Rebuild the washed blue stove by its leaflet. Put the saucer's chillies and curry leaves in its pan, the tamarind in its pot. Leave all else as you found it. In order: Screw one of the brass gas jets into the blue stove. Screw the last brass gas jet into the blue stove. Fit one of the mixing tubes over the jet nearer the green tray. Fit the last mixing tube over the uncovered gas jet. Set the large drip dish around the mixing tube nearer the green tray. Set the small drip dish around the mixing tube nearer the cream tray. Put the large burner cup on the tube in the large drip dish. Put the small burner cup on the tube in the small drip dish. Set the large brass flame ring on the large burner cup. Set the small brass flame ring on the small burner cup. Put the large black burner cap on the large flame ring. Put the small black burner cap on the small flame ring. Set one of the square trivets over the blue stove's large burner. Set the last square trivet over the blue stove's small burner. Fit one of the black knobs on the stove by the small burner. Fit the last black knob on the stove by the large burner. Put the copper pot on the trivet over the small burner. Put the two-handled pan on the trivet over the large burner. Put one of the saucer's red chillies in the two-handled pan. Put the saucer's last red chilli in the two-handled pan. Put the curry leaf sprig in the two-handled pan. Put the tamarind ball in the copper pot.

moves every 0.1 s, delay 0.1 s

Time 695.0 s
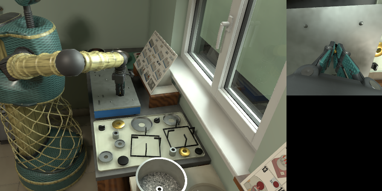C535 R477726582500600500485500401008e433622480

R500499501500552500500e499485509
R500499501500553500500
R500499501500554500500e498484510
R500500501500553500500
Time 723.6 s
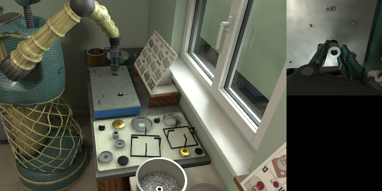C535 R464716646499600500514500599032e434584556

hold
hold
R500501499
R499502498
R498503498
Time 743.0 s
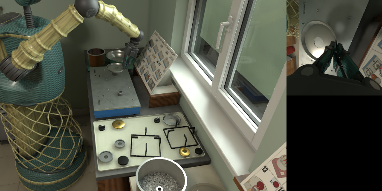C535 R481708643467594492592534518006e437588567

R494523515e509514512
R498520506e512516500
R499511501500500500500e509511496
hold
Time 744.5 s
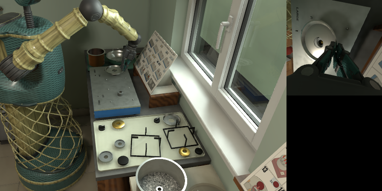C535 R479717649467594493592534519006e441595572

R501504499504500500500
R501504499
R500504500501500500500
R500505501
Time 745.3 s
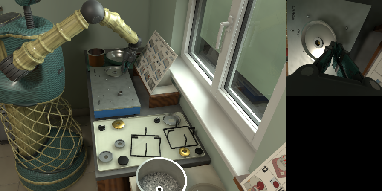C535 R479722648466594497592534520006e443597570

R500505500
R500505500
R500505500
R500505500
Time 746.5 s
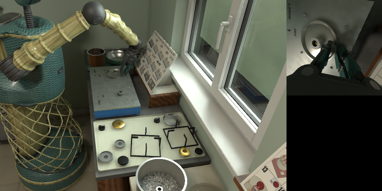C535 R479725648466594496592534520021e444599571

R499492500e498497495
R500482499e495492492
R503471491501499499500e491484486
R507467480501497498526e489480478
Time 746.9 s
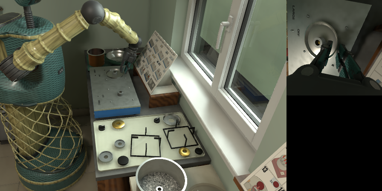C535 R479720648466594497592534520021e443597569

R512478463502495497500e492485467
R517495449502494496500e496492460
R521505440502493496500e498496456
R521507440502493495500e497499456
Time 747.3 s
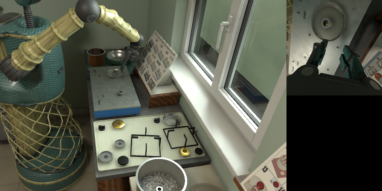C535 R485713630471596497592528528047e440591556

R520508440502493495500e496500456
R520509439502492495500e496502456
R521508439502492495500e495502457
R522509438501492495500e494504458
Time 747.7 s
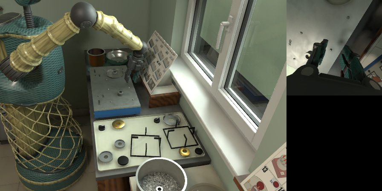C535 R495717601479598499589519541047e438592532

R522507440501492495500e493506460
R524508441501493495500e494508461
R527508442501493494500e495511463
R530508444501492495500e497513466
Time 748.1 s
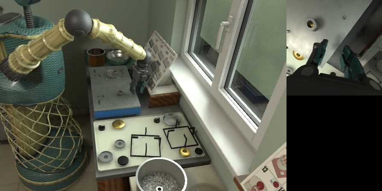C535 R505721576487599499585512551047e436595514

R535507447501492495500e499517470
R539507450500493495500e502520474
R544508454500494495500e507523481
R549507459500494495500e511526487
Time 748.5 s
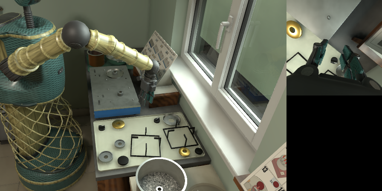C535 R519724556492600500580506559047e436602505

R553506464500494495500e515529493
R553508469500495496500e518532498
R545518475500496497500e519533502
R535528482500497497500e518533503
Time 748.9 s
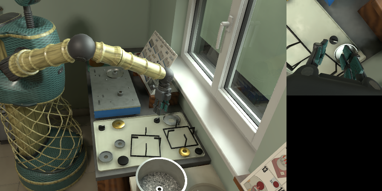C535 R543729539498600500575502566047e444618500

R520528491e513524503
R508521498e507514502
R502511502
hold
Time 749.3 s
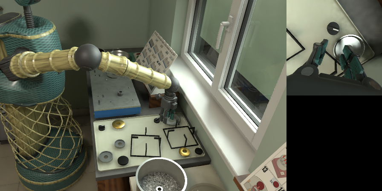C535 R548738537499600500574500567047e448626501

hold
hold
R500507501500500499473
R500515502
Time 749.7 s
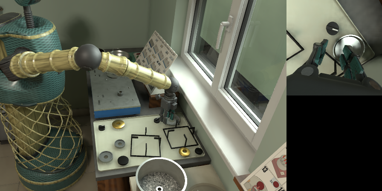C535 R548738537500600500574500567047e448626501

R500518502
R500516501
R500509500
hold
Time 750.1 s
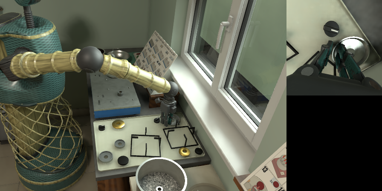C535 R548746537500600500574500567020e449629502

hold
R500500501499500500479
R500500501
hold
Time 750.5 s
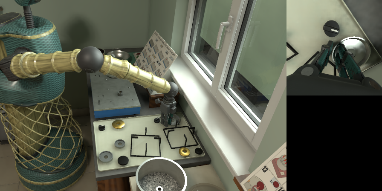C535 R548746537500600500574500567012e450629503

hold
hold
hold
R500492500503500497500e493497488
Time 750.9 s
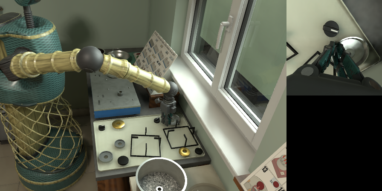C535 R548745537501600500574499567010e449629502

R500481500507500493500e484491476
R494465501512500487500e470480461
R485456504515500483500e458474451
R469458508512500486500
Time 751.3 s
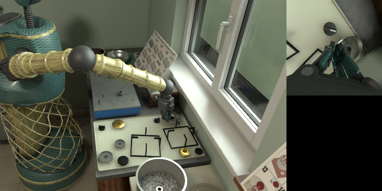C535 R547735538515598513573480566008e442624493

R452470512507500492500
R442481516e462464482
R439486516
R437488516501499501500
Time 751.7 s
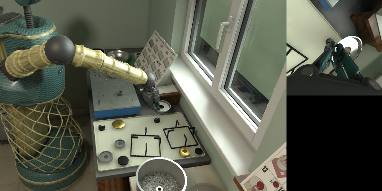C535 R527724543526594521570466563007e425609480

R436487517e466465498
R437486520e468465502
R439485522e470464508
R441484526e471463514
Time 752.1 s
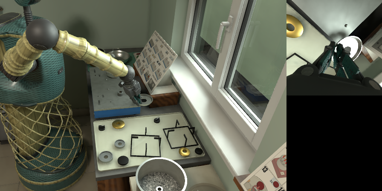C535 R500718551527594522569465563007e410593480

R442483530e472464519
R446481534e476465525
R452483537e480467529
R462497533e492474534
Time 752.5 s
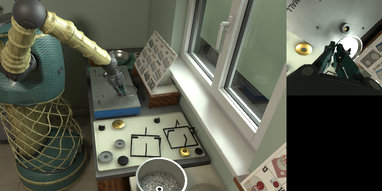C535 R474710565526594522569466563007e397573492

R471511526e503481537
R484519515e511490532
R494519506
R498512501
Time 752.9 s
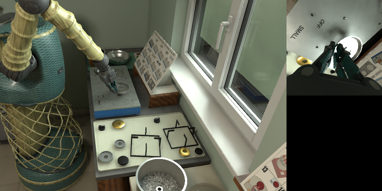C535 R466716573526594522570466563007e400567507

hold
hold
hold
hold
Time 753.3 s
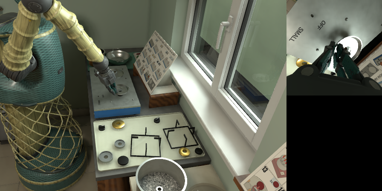C535 R466717573526594522570466563007e401567508

R500501500
R500503501
R501504501
R501505501
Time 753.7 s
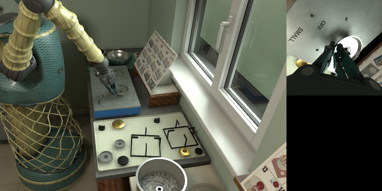C535 R466718573526594522570466563007e401567509

R500505501
R500505501499500499500
R500505501
R500505501
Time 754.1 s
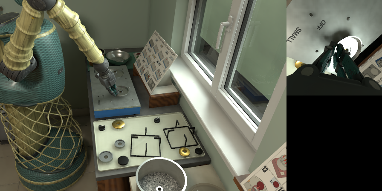C535 R466720573526594521569466564007e403566516

R500505500
R500505499
R500505500
R500505501
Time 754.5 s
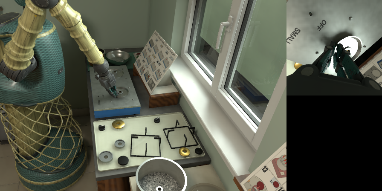C535 R466723573526594521569466564007e405565520

R500505500
R500505500
R500504500
R500504500
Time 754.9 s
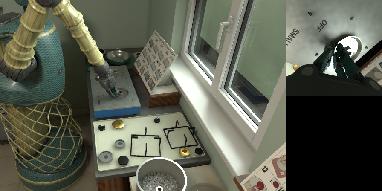C535 R467725573526594521569466563007e407565524

R499503501
R500502501
R500501500
hold
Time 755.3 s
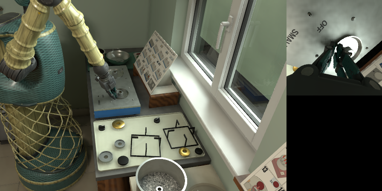C535 R466725573526594522569466563007e407565526

hold
R500500500500500500512
R500500500500500500514
hold
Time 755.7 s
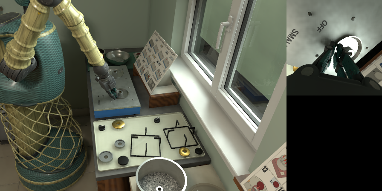C535 R466725573526594522569466563010e407565525

hold
hold
hold
hold
R500493500e495503479
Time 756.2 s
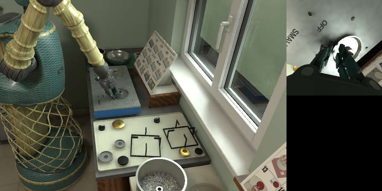C535 R466725573526594522569466563020e407565524

R500483499e487504462
R500473491499498500500e477505448
R500468483498495500540e471509439
R500477467496491501540e472519429
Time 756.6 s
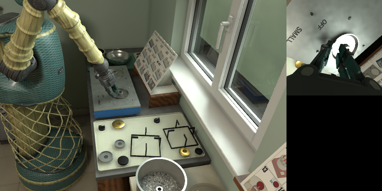C535 R466717570526594521568467565022e398567504

R499493450494487501540e476529428
R500505440493484501540e477534432
R500509437492483502526e476534440
R499509436491483502500e476533448
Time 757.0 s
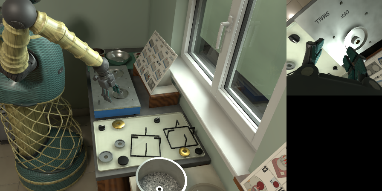C535 R466714549521596518554473580088e387581475

R499510436492483502500e475531454
R499510436492483502500e475529461
R499511436492483502500e476527467
R499510437493483503500e477526471
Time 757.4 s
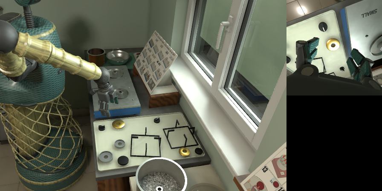C535 R466718526515598513535482592092e379592460

R500509437493482503500e479524474
R499509436493482503500e481523478
R499510436493483504500e483521481
R499511436494483504500e486521484
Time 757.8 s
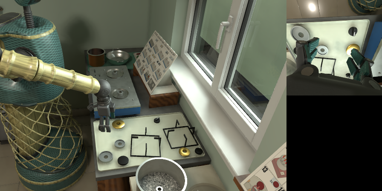C535 R465722495507599507506492600092e367606445

R500512437494482504500e489519486
R500519447495485503500e497518490
R500529461496489503500e505516493
R500530477497493502500e510512496
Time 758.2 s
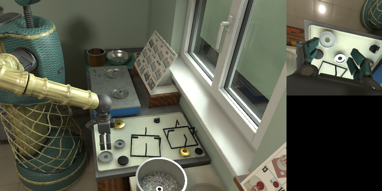C535 R465729471501600503483498599092e364615440

R500523490e510507499
R500513498e507503500
Re502501500
hold
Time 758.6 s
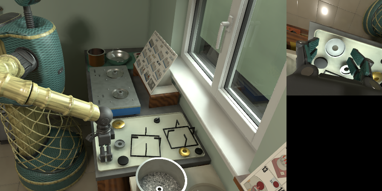C535 R465737467500600501479499598092e367617439

hold
R501504502
R502509504499500500500
R502514504
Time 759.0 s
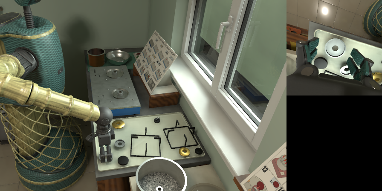C535 R465739467500600500479500598092e368617440

R501516503
R500515502
R500511501e504507498
R500505500
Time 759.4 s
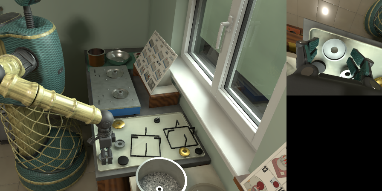C535 R466745468500600500479500598092e372618440

R500501500
hold
R500500501500500500470
hold
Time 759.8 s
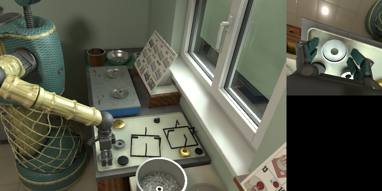C535 R466746468500600500479500598092e372619440

hold
hold
hold
hold
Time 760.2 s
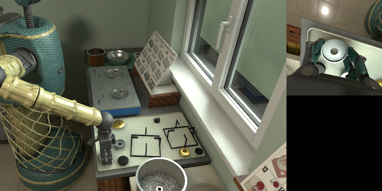C535 R466746468500600500479500598070e372619440

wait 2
R500491501
R500480503
R500467512
R500460524e492482507
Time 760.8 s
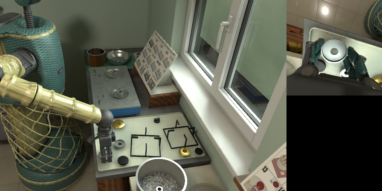C535 R466739470500600500479500598070e369615441

R500467541e502480511
R499479556e516478517
R499488564e525477521
R500490566e528479523
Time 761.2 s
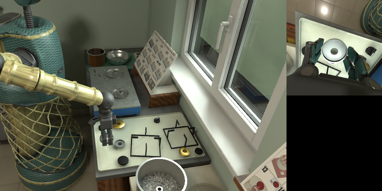C535 R466728491500600499479501598070e375606448

R499491566e530479525
R499491565e530480527
R500491565e531481530
R500491565e531481532
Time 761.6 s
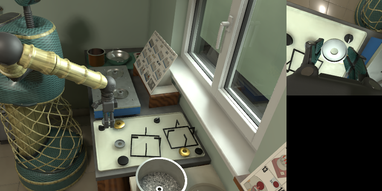C535 R465725515500600499479501598070e385599457

R499490566e532482535
R499491566e532483537
R499491565e531484539
R500491566e530485541
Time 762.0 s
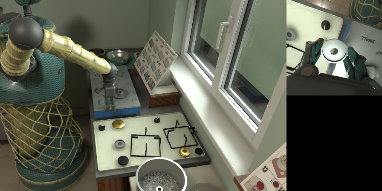C535 R464721543500600498479502598070e399590472

R500490567e529486543
R499490566e527488544
R499490565502500500500
R500491565
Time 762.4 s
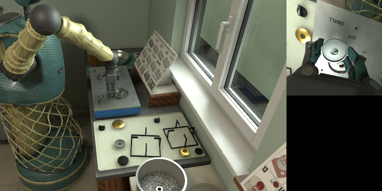C535 R464717570500600498479502598070e411583492

R500491566e523493547
R499491566e522496547
R500491566e519497548
R499490566e517498549
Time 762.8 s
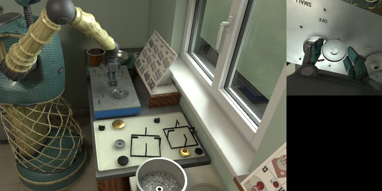C535 R464713598500600499479501598070e421580513

R499490565e515499548
R500490566e514501548
R500491565e513503549
R499494562e512505547
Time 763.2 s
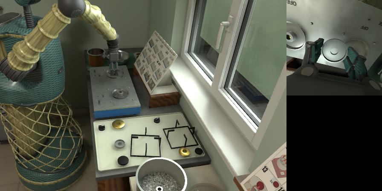C535 R463709625500600499479501598070e427579535

R500506551
R500518537
R501523519
R500520507
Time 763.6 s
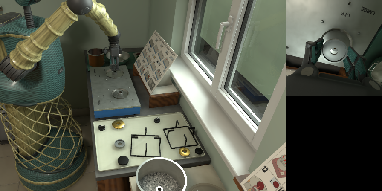C535 R463714645500600499479501598070e432582554

R500511501
hold
hold
hold
R501501500
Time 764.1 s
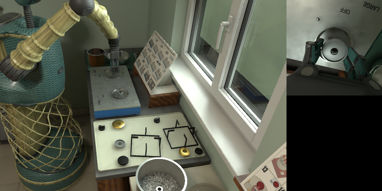C535 R463718645500600500479500598070e434584557

R501503500500500501500
R501505500
R501505500
R501505500
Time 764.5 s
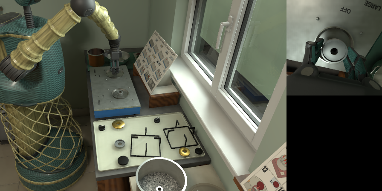C535 R463720645499600500479500598070e435585558

R500505500e503504501
R500506500e503504501
R500505500e502503502
R500503500e501501502
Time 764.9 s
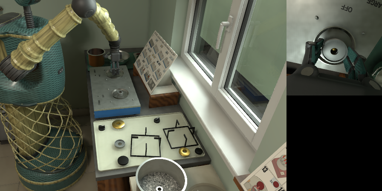C535 R464722645499600500479500598070e436586558

Re501501501
hold
hold
R500500500
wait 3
R500500500500500500512
hold
hold
